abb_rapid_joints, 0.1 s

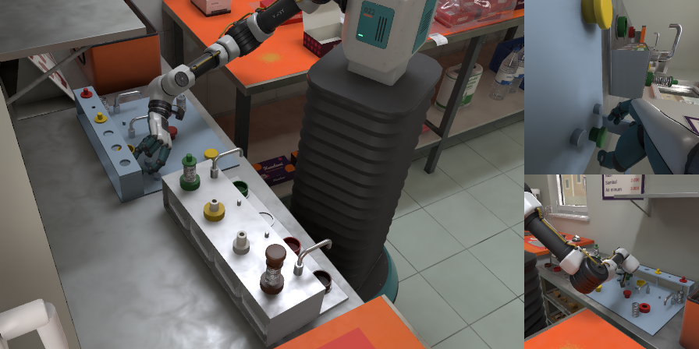R joints 0 45 90 86 -39 -114, 510 -424 853, 76 -21 -62, 26 96 0, 55, tips 15 12 124, 23 82 125, 6 82 125, -10 40 66, -22 39 60. Torso joints 395. Base. Camera 1298 416 1834, -65 -37 -67, -55 83 7
MoveAbsJ [0.1,45.0,89.7,86.1,-39.4,-113.8], vmax, fine, tool0;
g_MoveTo 55.2;
Set_thumb [14.9,11.8,124.1];
Set_index [23.4,81.7,125.1];
Set_middle [6.2,82.2,125.1];
Set_ring [-9.9,39.9,65.8];
Set_little [-21.5,38.6,59.7];
Set_torso [395.1];
Set_base [0.0,0.0,0.0];

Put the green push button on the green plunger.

MoveAbsJ [1.0,44.4,88.7,85.8,-40.1,-114.3], vmax, fine, tool0;
g_MoveTo 54.8;
Set_thumb [14.9,12.0,124.1];
Set_index [23.4,81.9,125.1];
Set_middle [6.1,82.4,124.9];
Set_little [-21.4,38.9,59.8];
Set_base [0.0,-0.1,0.0];
